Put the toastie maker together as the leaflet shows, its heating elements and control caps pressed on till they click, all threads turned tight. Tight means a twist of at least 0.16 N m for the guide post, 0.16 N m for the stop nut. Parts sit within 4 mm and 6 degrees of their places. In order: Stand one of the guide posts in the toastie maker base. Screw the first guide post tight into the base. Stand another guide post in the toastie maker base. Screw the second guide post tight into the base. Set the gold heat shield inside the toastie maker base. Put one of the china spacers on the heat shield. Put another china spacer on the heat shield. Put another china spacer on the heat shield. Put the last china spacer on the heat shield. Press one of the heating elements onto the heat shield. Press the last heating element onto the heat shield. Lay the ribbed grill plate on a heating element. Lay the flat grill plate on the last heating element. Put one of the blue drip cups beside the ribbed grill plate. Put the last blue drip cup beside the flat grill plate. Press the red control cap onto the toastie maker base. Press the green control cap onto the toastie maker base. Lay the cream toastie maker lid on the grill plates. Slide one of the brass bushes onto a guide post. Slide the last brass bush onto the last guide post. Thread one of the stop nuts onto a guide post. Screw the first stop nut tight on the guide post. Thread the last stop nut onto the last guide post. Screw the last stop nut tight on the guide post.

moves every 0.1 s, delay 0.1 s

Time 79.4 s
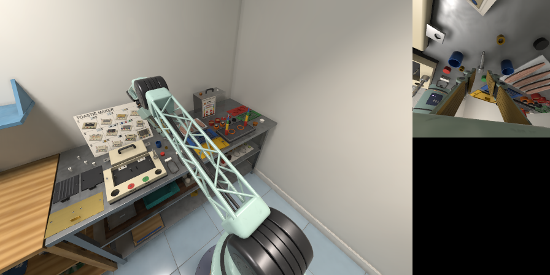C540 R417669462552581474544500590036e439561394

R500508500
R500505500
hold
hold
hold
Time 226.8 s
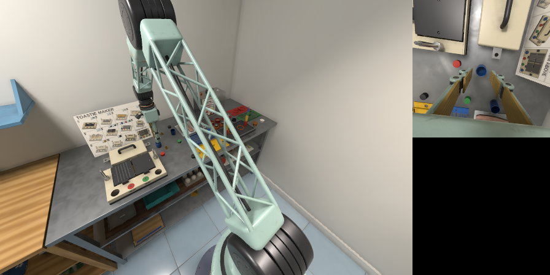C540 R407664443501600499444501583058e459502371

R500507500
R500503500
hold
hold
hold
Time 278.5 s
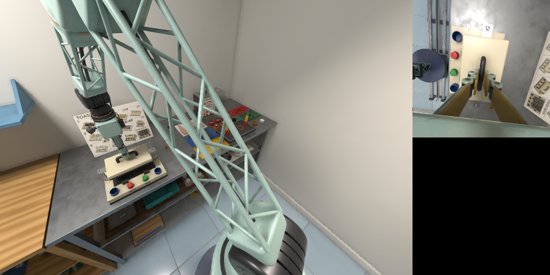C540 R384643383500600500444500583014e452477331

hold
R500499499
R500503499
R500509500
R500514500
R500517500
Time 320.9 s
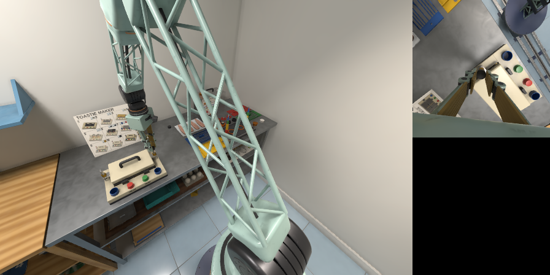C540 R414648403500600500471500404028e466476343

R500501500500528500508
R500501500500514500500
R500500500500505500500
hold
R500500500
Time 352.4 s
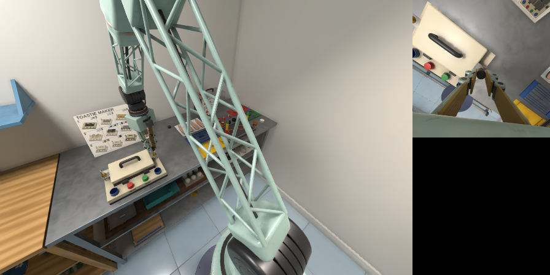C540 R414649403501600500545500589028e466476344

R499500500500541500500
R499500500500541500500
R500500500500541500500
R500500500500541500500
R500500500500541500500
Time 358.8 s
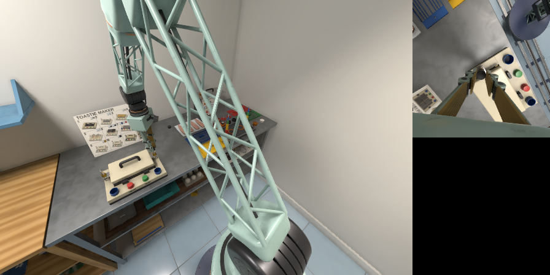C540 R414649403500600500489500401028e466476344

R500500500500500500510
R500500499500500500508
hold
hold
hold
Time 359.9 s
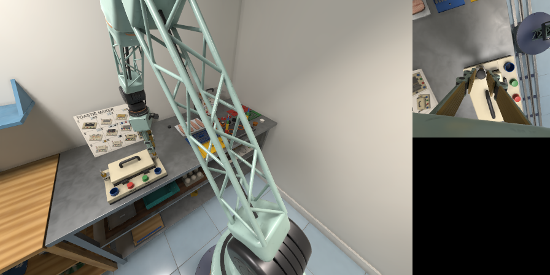C540 R414649403500600500526500403036e466476344

R500500500500461500500
R500499500500461500500
R500499500500461500500
R500500500499461500500
R500500500499461500500
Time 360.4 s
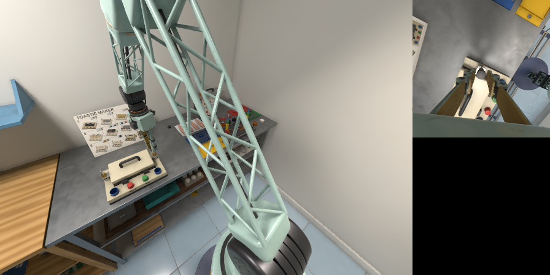C540 R414648403500600500583500444036e466476344

R500500501500462500500
R500500500500462500500
R500500500500461500500
R500500500500461500500
R500500500500461500500
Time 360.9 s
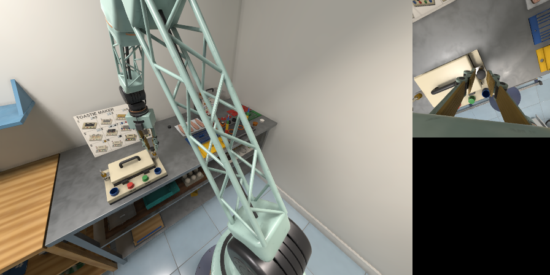C540 R414649403500600500598500520036e466476344

R499500500500463500483
R500500500500474500500
R500500500500487500500
R500500500500496500500
hold
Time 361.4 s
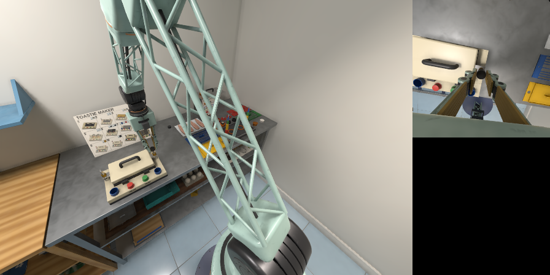C540 R414648403500600500579500562029e466476344

R500500500500500500500
hold
hold
hold
R500500500500517500500
R500500500500533500500
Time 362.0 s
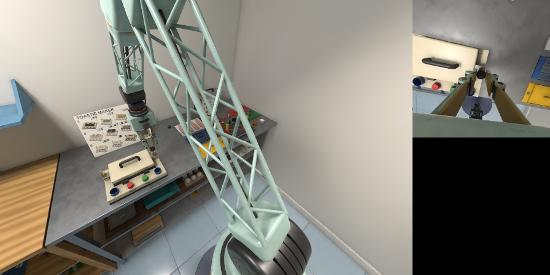C540 R414648403500600500578500562028e466476344

R500500500500540500500
R500500500500540500500
R500500500500540500500
R500500500500540500500
R500500500500540500500
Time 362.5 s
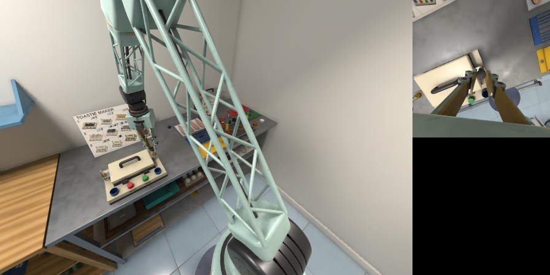C540 R414649403500600500600500499028e466476344

R500500500500540500500
R500500500500540500500
R500500500500540500500
R500500500500540500500
R500500500500538500500
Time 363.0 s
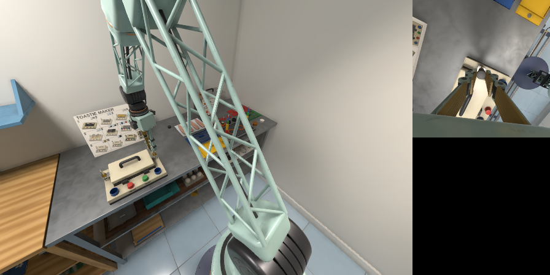C540 R414649403500600500573500432028e466476344

R500500500500527500500
R500500500500514500500
hold
hold
hold
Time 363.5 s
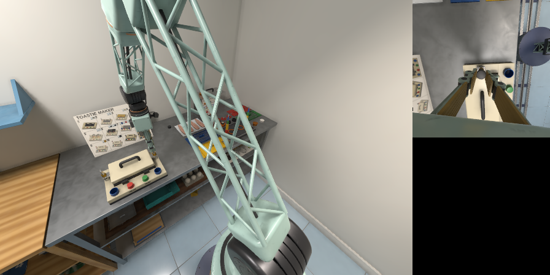C540 R414649403500600500540500408028e466476344

R500500500500512499500
R500500500500522499500
R500500500500519500500
R500500500500511500500
R500500500500505500500
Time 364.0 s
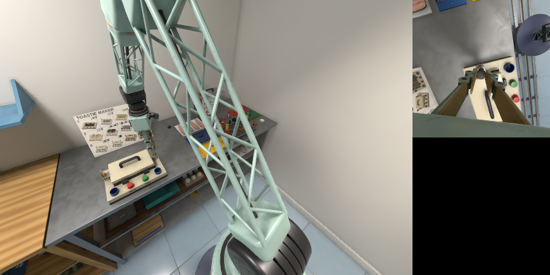C540 R414649403500600500519500402028e466476344

hold
hold
R500500500500512500500
R500500500500522500500
R500500500500519500500
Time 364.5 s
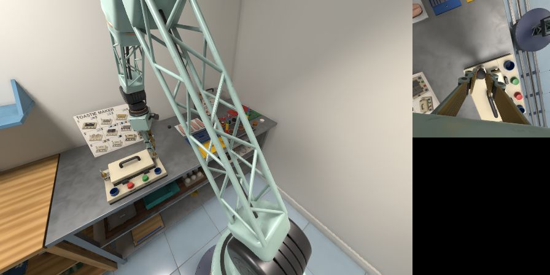C540 R414649403500600500509500400028e466476344

R500500500500511500500
R500500500500505500500
hold
hold
R500500500500512500500
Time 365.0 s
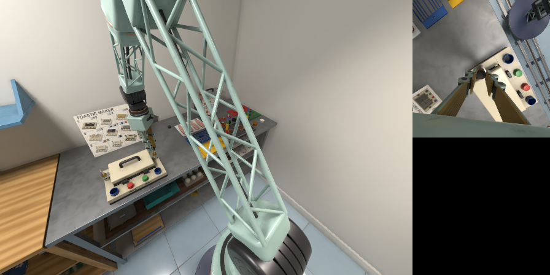C540 R414649403500600500489500401028e466476344

R500500500500522500500
R500500500500520500500
R500500500500512500500
hold
hold
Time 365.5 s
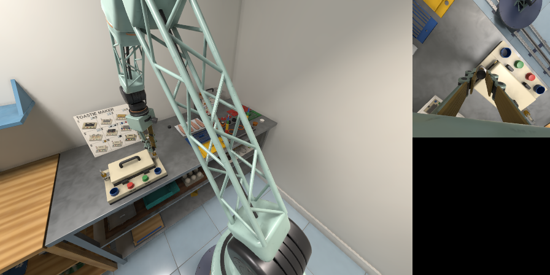C540 R414649403500600500465500406028e466476344

hold
R500500500500501500510
hold
hold
hold
hold
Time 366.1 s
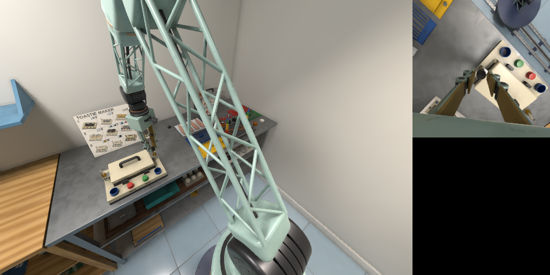C540 R414649403500600500464500407039e466476344

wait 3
R500496500
R500490500
R500483501
R500481504500499500510
R500487515500494499500
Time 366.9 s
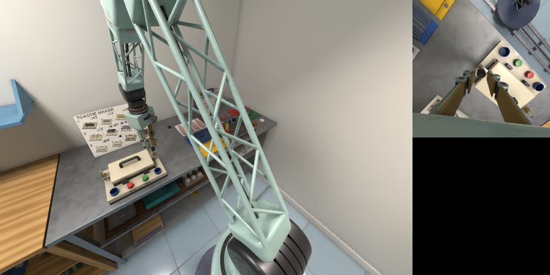C540 R414644403500600500464500407039e469474342

R500495529500488499500
R500500546500481500500
R501501557500476500500
R500500563500474500500
R499502563500474500500
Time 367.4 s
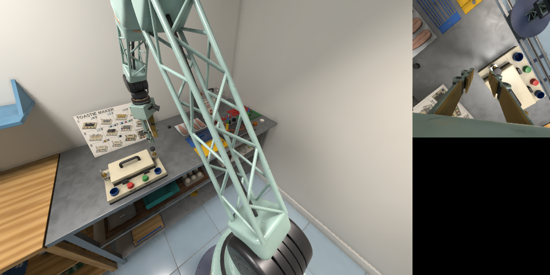C540 R414641424501600499494499400048e468482355

R500501563501474501500
R501501563502474501500
R501501564503473501500
R500501564503473501500
R499502563502474501500
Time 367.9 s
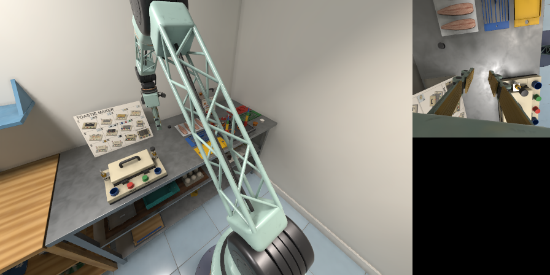C540 R414641454501600498537498407048e468495371

R500505564502474501500
R500511564503474501500
R500518563503474501500
R499526558503476501500
R499532553503479501500
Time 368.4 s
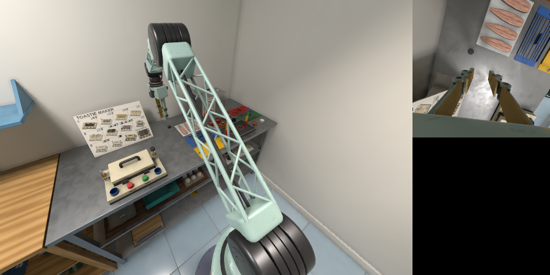C540 R414644487500600497576498435048e467520391

R500536539503484501500
R499537525503490501500
R499538512
R499537505
R500532501502500500500
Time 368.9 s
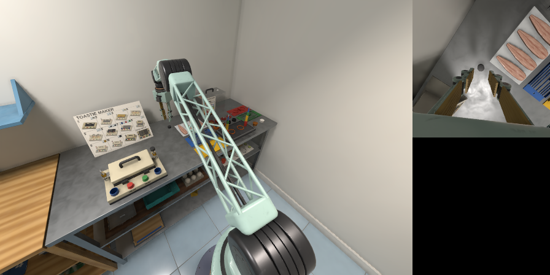C540 R415664505500600498590499456048e465548405

R499524500
R499515499
R500508499
hold
hold
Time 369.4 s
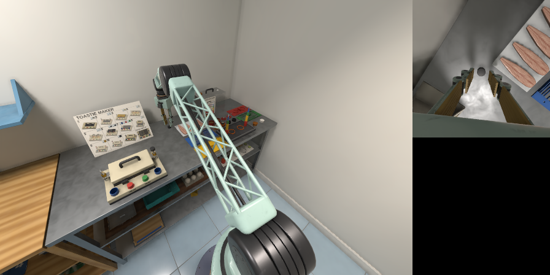C540 R415674505500600499590499456049e464550406

hold
hold
hold
R500503500500500500496
R500506501
R500511501
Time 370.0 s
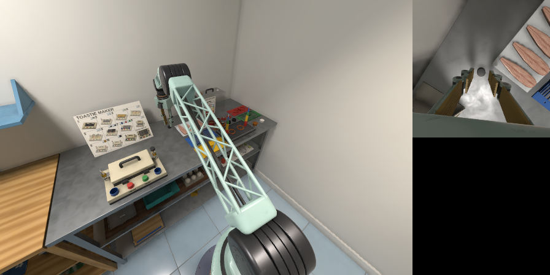C540 R415674505500600500590500456048e464550406

R500513500
R500512500
R500508500
hold
R500501500
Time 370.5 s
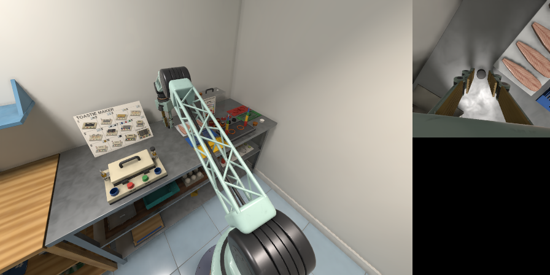C540 R415679505500600499590499456044e464553407

hold
R500500500501500500480
hold
hold
hold
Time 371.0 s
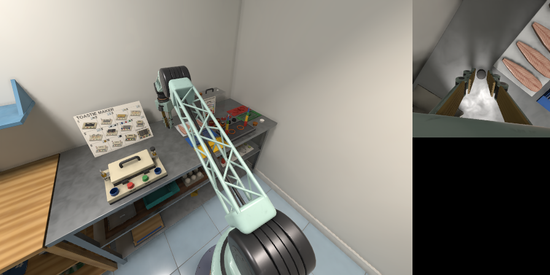C540 R415679505500600500590500456031e464552406

hold
hold
R500501500499500500493
R500501500499500500504
hold
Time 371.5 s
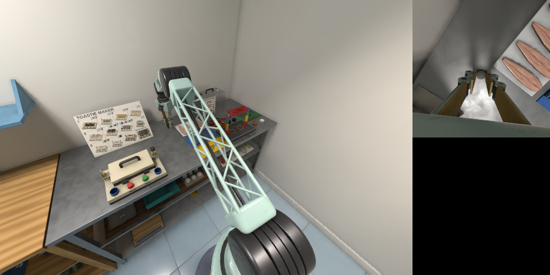C540 R415679505500600500590500456029e464552406

hold
hold
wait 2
R500497500
R500492500
R499478498500498500500
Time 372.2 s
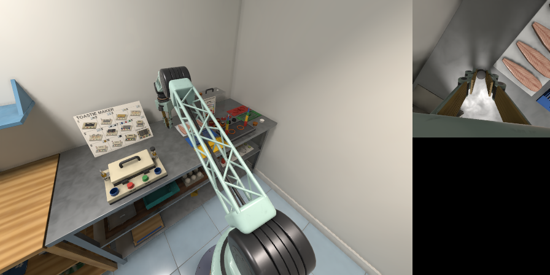C540 R415679505500600500590500456029e464553406

R498466494500495500500
R494456484500486500500
R489452473500476500500
R484451462499467499500
R481452457499462499500
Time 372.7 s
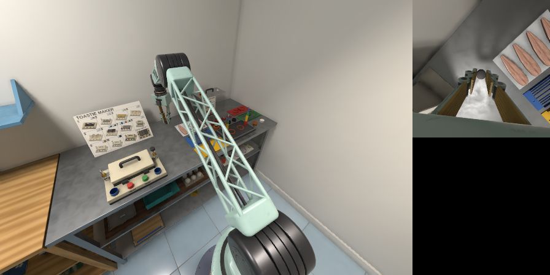C540 R412662499499600501597501475029e464536399

R481462455498460499500
R481471454498459499500
R481484455498459499500
R481493455498459499500
R481499455498460499500
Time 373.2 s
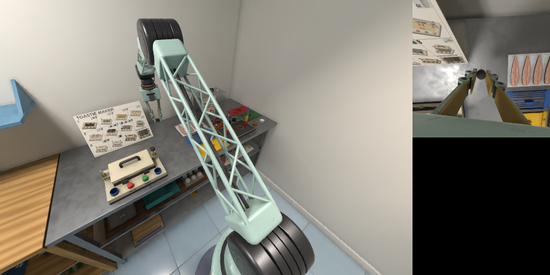C540 R402643476499600502589500546029e461513383

R481499454498460499500
R481498455499459500500
R481499455499459500500
R481499455498460500500
R481499455498460499500
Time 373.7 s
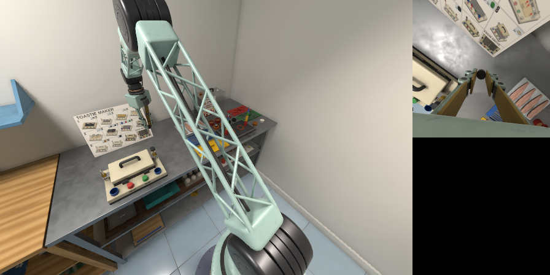C540 R392643452500600501533499594029e456502368

R481499455499460500500
R481499455499460500500
R482498455499460500500
R482499455498459500500
R482499455498460500500
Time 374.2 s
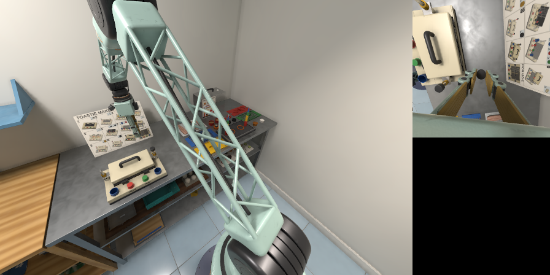C540 R382642428500600501461499592029e450493355

R481499456499460500500
R481499455499460500500
R481499455499460500500
R482498456499460500500
R482498456499460500500
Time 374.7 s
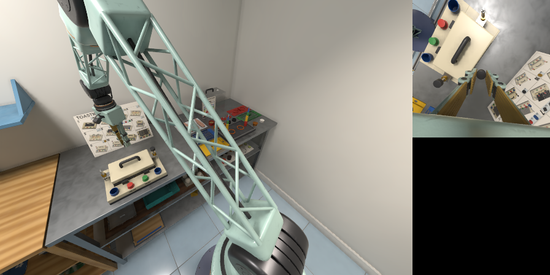C540 R372642404500600501409499541029e445488342

R481499455499459500500
R481499455499460500500
R482498455499460500500
R482499456498460500500
R482499458498462500500
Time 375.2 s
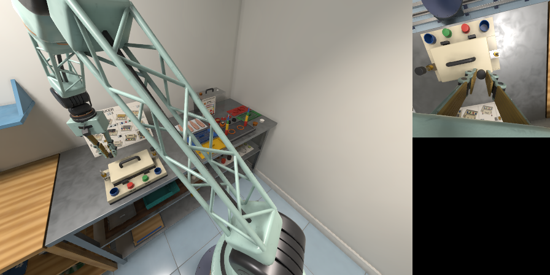C540 R362641381500600502405500468029e441484328

R484500462499466500500
R489503472499475500500
R494506484499485500500
R497508494
R499507498
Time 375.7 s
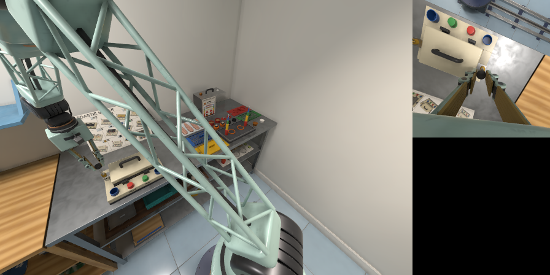C540 R355642364500600501435501424029e436483319

hold
hold
R500500500
hold
hold
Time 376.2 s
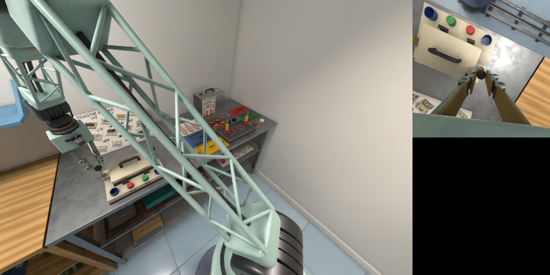C540 R355644363500600500435500424029e435484320

hold
R501501500
R501503500500499500500
R500506500
R500507500
R500506500
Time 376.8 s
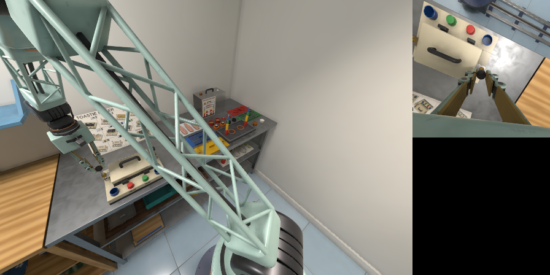C540 R355646363500600500436500423029e435485321

R500504500
hold
hold
hold
hold
R500501501500517500500
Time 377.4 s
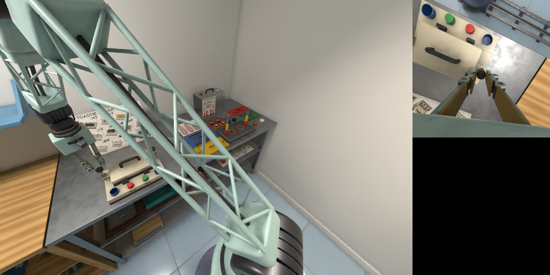C540 R355647363500600500436500423029e434486321

R500501501500534500500
R500501500500542500500
R499501500500542500500
R500501500500542500500
R500501501500541500500
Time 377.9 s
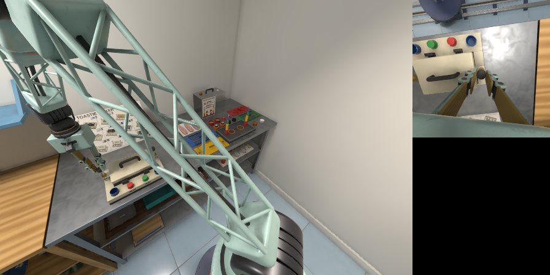C540 R355647363500600500403500475029e434486321

R500501501500541500500
R500501501500541500500
R500501500500542500500
R500501500500542500500
R500501500500541500500
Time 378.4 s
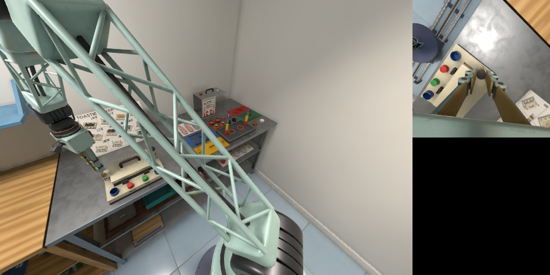C540 R355647363500600500413500550029e434486321

R500501501500541500500
R500501501500541500500
R500501501500541500500
R500501500500541500500
R500501500500542500500
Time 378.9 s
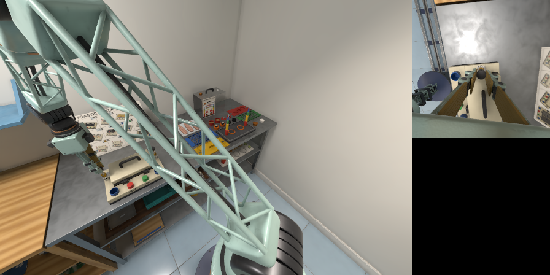C540 R355648363500600500478500598029e434486321

R500501500500542500500
R500501500500541500500
R500501501500541500500
R500501501500541500500
R500501500500542500500
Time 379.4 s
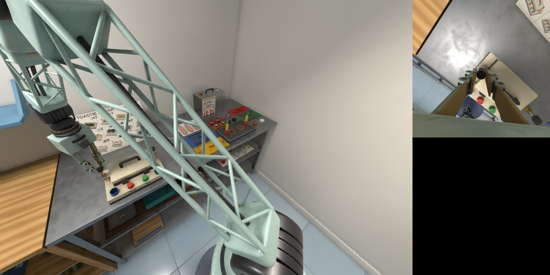C540 R355648363500600500546500589029e434486321

R500501500500541500500
R500501500500541500500
R500501500500541500500
R500501500500541500500
R500501500500541500500
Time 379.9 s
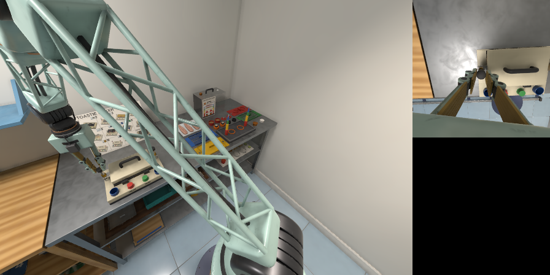C540 R355648363500600500594500533029e434486321

R500501500500542500500
R500501500500542500500
R500501500500541500500
R500501500500541500500
R500501500500541500500
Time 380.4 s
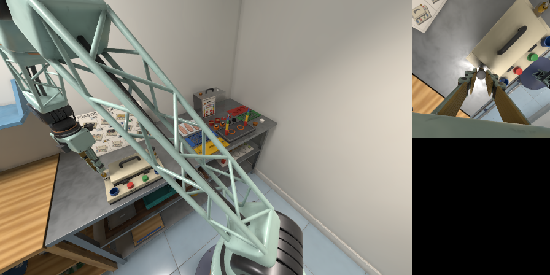C540 R355648363500600500591500458029e434486321

R500501500500541500500
R500501500500542500500
R500501500500542500500
R500501500500541500500
R500501500500541500500
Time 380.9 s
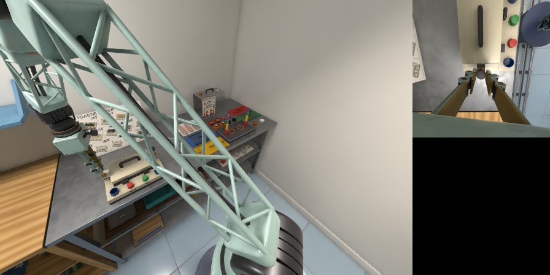C540 R355648363500600500536500407029e434486321

R500501500500541500500
R500501500500539500510
R500501500500527500507
R500501500500514500500
R500500500500505500500
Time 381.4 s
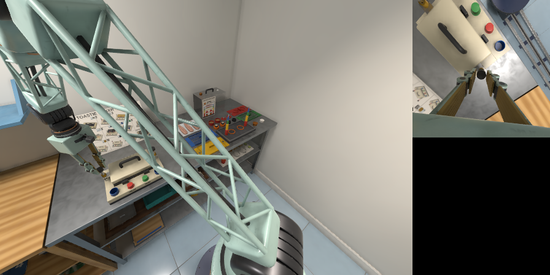C540 R355648363500600500475500403038e434486321

hold
hold
hold
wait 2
R500500500500483500500
R500500500500466500500
